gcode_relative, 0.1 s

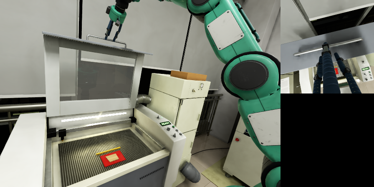R 1030 129 864, 67 0 -74, 37 -87 33, 55. Camera 61 487 710, 79 -57 -23, -55 -82 13

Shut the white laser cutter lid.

G91 G1 X5.6 Y0.2 Z-6.5
